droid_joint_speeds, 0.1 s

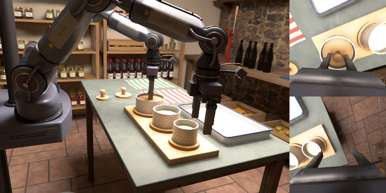R joints 20 34 -17 64 -8 71 -14, 493 -516 163, 0 0 -100, -30 -95 0, 98. L joints -37 61 -6 62 -12 69 14, 523 -98 125, 0 0 -100, -43 -90 0, 44. Torso joints 537. Base. Camera 117 -999 417, 37 88 -31, 93 -37 5

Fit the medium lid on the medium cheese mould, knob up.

[0.00, 0.00, 0.00, 0.00, 0.00, 0.00, 0.00, 0.11, -0.03, -0.28, -0.02, 0.04, -0.01, 0.20, 0.00, 0.60, 0.000, 0.000, 0.000, 0.00]
